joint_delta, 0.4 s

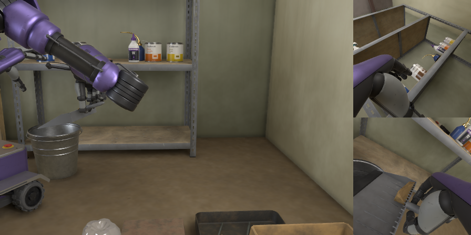R joints 54 55 -46 141 29 -84 53, 633 -280 381, -1 0 -100, 98 22 -1, 3, tips 29 61 195, 32 103 197, 11 79 109, -18 75 98, -39 73 89. L joints 1 0 -43 143 -69 -35 23, 635 93 561, 86 13 -50, -51 27 -82, 168, tips 26 19 216, 37 -183 218, 7 -183 219, -22 -184 213, -49 -181 180. Torso joints 20. Camera -683 -1417 774, 87 42 -24, 44 -90 1

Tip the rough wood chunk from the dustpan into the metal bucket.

R586423437516462332479497t500521491i502481490m500500500r500500500l501500500 L501500500501502499498500t500500500i500500500m500500500l500500500 T499
